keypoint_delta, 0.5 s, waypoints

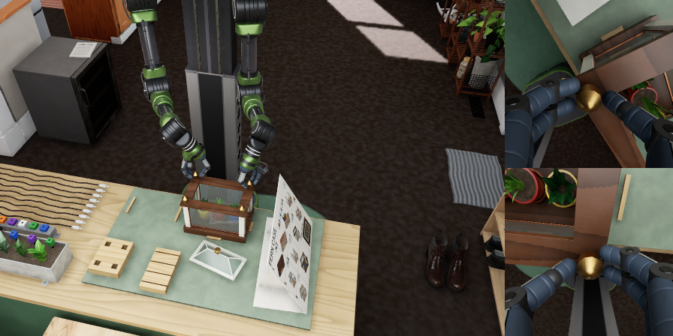R -214 1271 1295, -2 100 0, -100 -2 1, 24, tips 0 -21 145, 12 19 147, -12 21 147. L 4 1271 1246, 0 100 1, -71 1 -70, 24, tips 0 22 145, 12 -17 146, -12 -20 147. Base. Camera 2301, 1 69 72, 100 -1 0

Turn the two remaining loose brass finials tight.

R499499500492499524515500478t500503500i500497500m500496499 L501499499523500493474501502t500495500i500501501m500504500 B500500500
